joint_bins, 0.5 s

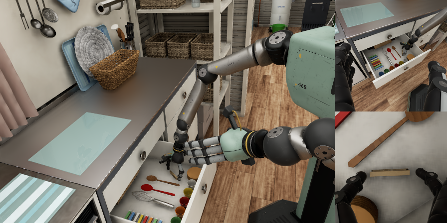R joints 57 49 -123 59 -13 1 -170, 503 -471 26, 28 3 -96, 20 -98 2, 86, tips 0 -53 145, 23 101 131, 0 51 147, -23 102 129. L joints 68 47 -44 105 -65 17 162, 570 50 637, 17 -86 -48, -98 -19 0, 126, tips 0 76 145, 23 -74 147, 0 -74 147, -23 -74 147. Torso joints 717. Camera 868 541 1095, -29 -80 -52, -92 39 -9

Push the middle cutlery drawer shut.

168 164 127 204 98 94 126 174 128 128 128 128 128 128 128 128 128 128 128 128 128 128 128 128 128 128 128 255 128 128 128 128 128 128 128 128 128 128 128 128 128
